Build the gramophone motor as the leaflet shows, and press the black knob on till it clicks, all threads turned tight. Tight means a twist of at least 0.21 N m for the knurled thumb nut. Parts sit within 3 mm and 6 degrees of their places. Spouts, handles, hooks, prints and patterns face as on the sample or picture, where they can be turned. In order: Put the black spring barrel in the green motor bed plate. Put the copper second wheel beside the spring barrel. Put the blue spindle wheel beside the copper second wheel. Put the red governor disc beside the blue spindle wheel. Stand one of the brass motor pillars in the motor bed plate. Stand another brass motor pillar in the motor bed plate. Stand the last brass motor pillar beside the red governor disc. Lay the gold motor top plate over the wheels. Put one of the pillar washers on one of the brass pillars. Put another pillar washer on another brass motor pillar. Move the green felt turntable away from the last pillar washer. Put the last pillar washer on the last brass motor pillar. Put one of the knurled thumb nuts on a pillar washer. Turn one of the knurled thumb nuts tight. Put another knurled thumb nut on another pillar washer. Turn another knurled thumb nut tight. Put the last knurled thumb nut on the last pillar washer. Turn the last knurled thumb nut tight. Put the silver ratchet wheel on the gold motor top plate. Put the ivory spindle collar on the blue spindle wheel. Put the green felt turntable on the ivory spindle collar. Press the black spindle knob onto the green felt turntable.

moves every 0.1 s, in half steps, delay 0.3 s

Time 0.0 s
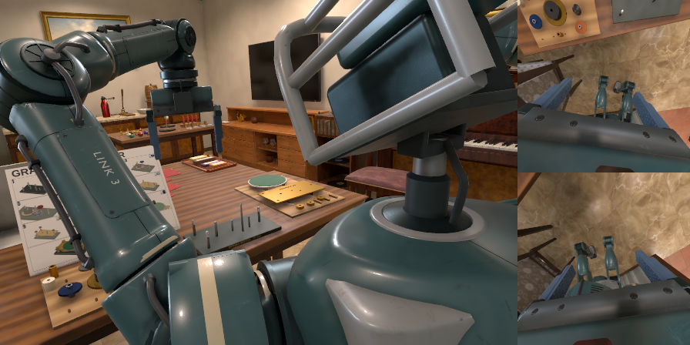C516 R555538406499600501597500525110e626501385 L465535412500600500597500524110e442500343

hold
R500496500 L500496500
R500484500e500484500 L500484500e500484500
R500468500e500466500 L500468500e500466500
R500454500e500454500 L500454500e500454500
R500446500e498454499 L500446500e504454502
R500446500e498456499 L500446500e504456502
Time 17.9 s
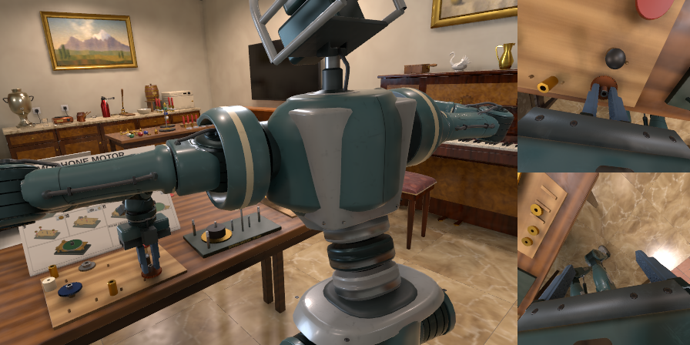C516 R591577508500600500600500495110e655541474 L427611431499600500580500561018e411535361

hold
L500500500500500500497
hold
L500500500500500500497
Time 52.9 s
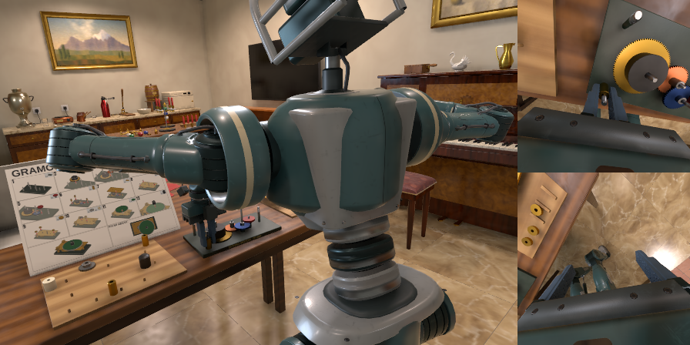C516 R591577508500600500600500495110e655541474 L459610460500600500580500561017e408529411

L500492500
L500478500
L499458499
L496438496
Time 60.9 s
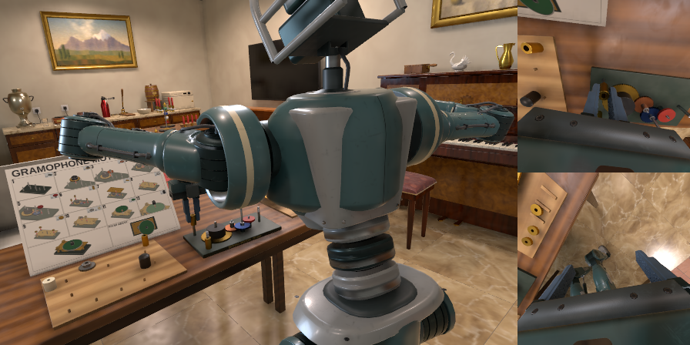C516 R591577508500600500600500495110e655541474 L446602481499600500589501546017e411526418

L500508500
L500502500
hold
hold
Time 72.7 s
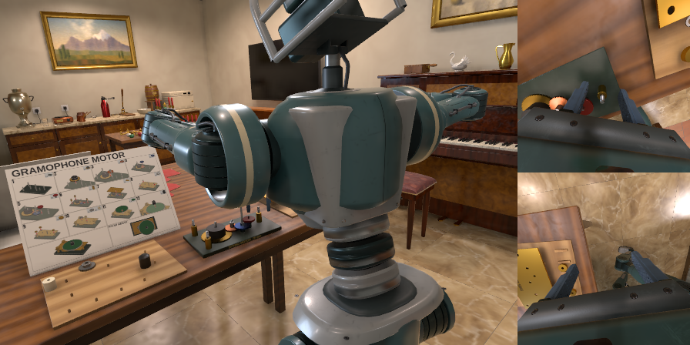C516 R583583525510600500555494417096e645527491 L495604504502600504600498491063e440528455

R475518558507592490500e449484545 L501492552512534495500
R475520555505592491500 L502492555512534495500
R473520554504592493500 L502492555512534495500
R470518557500594494500 L503492554512536495500
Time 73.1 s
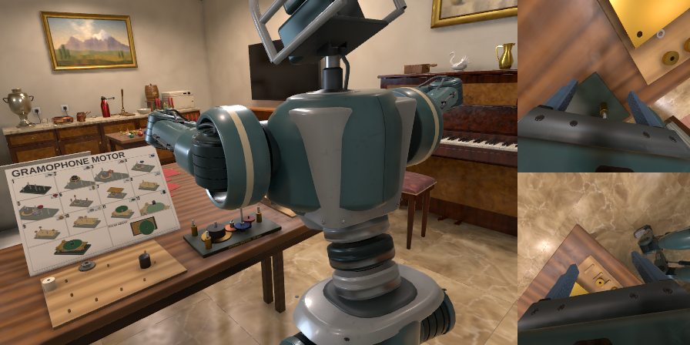C516 R578587537514599495491497401096e634521502 L495602515508599511594496466096e441529456

R469520555496594496500 L503492554512536495500
R469520555493592499500 L503492554511536494500
R467520554493592499500e442506529 L501492552511534494500
R467518554490592499500 L501492552512536495500
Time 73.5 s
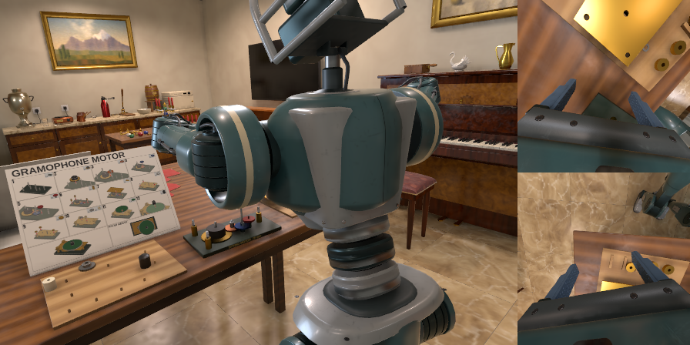C516 R572592549512598485430498429096e621521510 L496601527516597516582496443096e444533458

R468518557490592499500 L503496551512536495500
R466520558492592500500 L502504545511534497500
R465520560493592499500 L502516531508520497500
R466520561491592498500 L499524516504508498500
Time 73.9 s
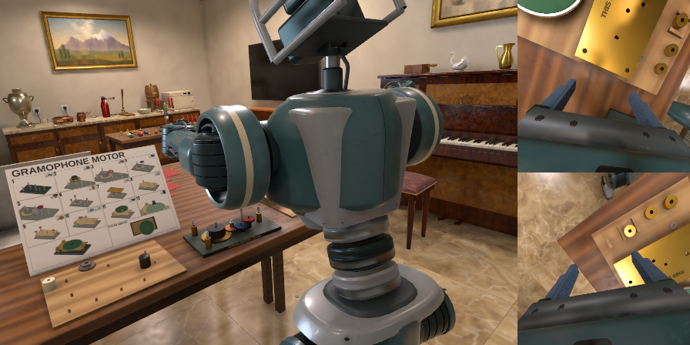C516 R565596560498596474401495488096e609524516 L496599538525595519564498423096e450538461

R466518561491592498500 L499518507
R468518560493588499500 L501508501
R476516551494574500500
R482512538494554500500
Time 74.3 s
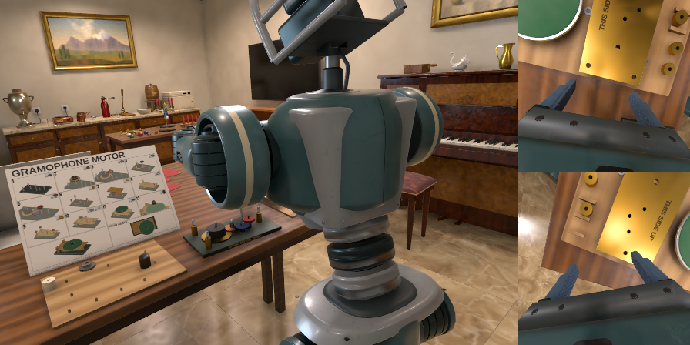C516 R557600573481595474415497553096e597531519 L497603542528594519557500418096e454542462

R491506522497530500500
hold
hold
L500500500
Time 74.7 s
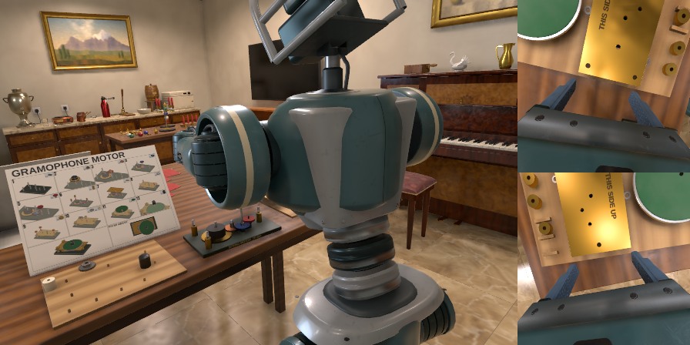C516 R553603581472594480443500582096e588537520 L497603542528594519557500418096e454542462

R500502500 L500502500
R501510496 L503510497500502500500
R502522491 L508518494
R505530488 L511526491500502500500
R504534487 L512530492500502500500
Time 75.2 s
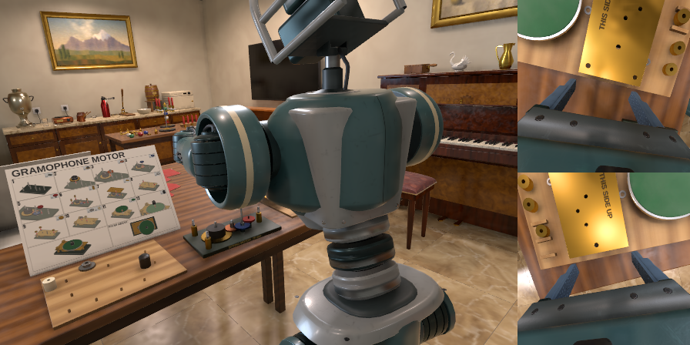C516 R553603581471594481444500583096e589537520 L497603542528594520557500418096e454542462

R502534491501502499500 L508530494
R500532494 L506526500e509508502
R498528496500500500500 L504524501
R497524497 L504518501
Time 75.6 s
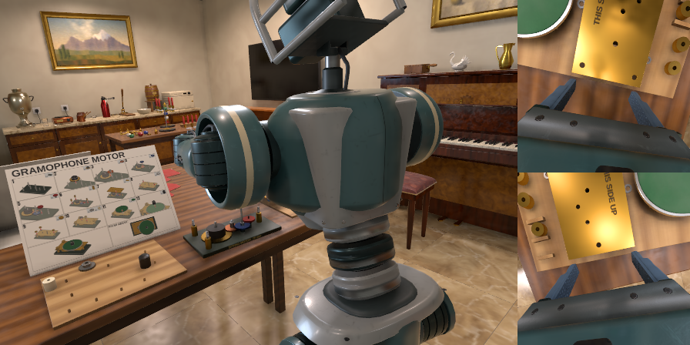C516 R554610579471594481444500583096e592539520 L499609541528594519555500417096e455545462

R494516497 L504510504
R493506496 L506504505
R493500493 L507500504
R494500495 L507500504
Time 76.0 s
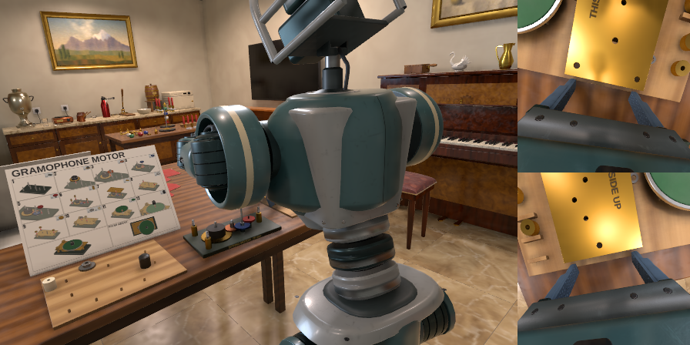C516 R554615578472594481444500583096e592541520 L500613541528594519555500417096e457547462

R493500496 L506500505
R491500495 L506500505
L507498504
hold
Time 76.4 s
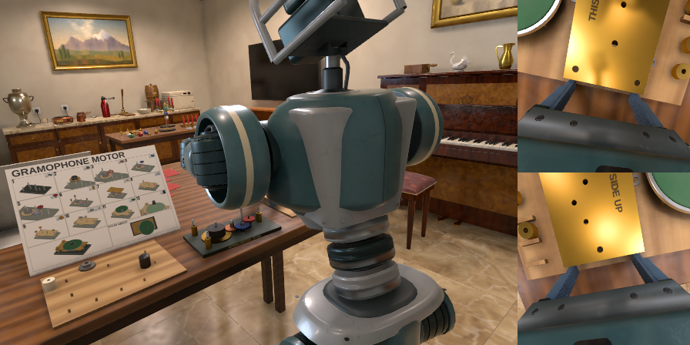C516 R553616577472594481444500583096e592541520 L501614542528594519555500417096e459547463

hold
R491490495 L507488504
R491478495 L507476504
R490460493 L507458501
R488444489 L505442497
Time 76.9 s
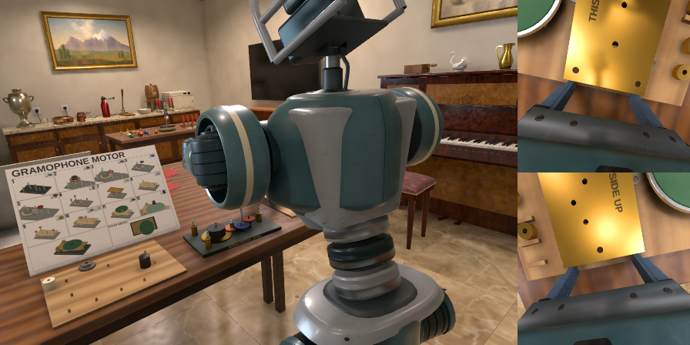C516 R553616577472594482444500583096e593540520 L501614542528594518555500417096e459547463

R480430477 L496428486
R470424462e532442494 L486422471e444450479
R454434443 L472434453e425454467
R445450429 L461450438e416462456
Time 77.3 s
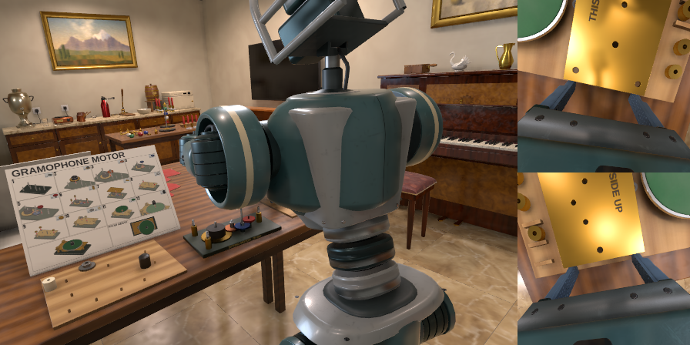C516 R552608576473594482444500583096e598534519 L500606541527595518555500417096e455542462

R439468421 L457466429
R438476420499498501500 L455474427501500496500
R437480417 L455478425
R437480417 L455480425
